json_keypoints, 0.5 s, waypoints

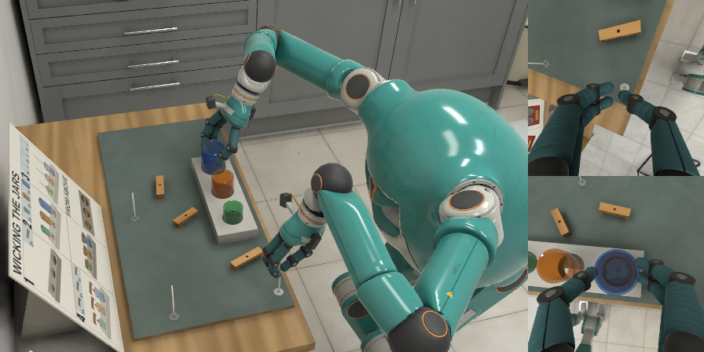R 473 -249 88, 47 6 -88, 12 -99 0, 52, tips 0 -35 146, 12 34 147, -12 34 146. L 441 141 84, 30 -13 -94, -94 -20 -27, 6, tips 0 12 145, 12 -11 146, -12 -11 146. Camera 783 960 1040, -26 -73 -64, -95 31 4
{"right": {"points": [416.2, -255.7, 193.6, 468.6, -213.0, 88.2, 477.2, -284.4, 88.0], "thumb": [0.0, -34.9, 145.6], "index": [11.5, 33.7, 146.7], "middle": [-11.5, 34.4, 146.3]}, "left": {"points": [404.5, 155.9, 197.4, 428.4, 137.9, 80.4, 453.2, 143.1, 87.6], "thumb": [0.0, 12.2, 145.0], "index": [11.5, -11.2, 146.4], "middle": [-11.5, -11.3, 146.4]}}

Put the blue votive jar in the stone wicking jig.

{"right": {"points": [416.3, -255.6, 192.3, 467.5, -206.7, 86.6, 477.6, -290.4, 86.4], "thumb": [0.0, -41.4, 145.5], "index": [11.5, 40.2, 146.7], "middle": [-11.5, 39.7, 146.3]}, "left": {"points": [403.6, 154.0, 181.3, 427.5, 136.1, 64.3, 452.7, 141.4, 71.7], "thumb": [0.0, 12.4, 145.1], "index": [11.5, -11.5, 146.5], "middle": [-11.5, -11.7, 146.5]}}
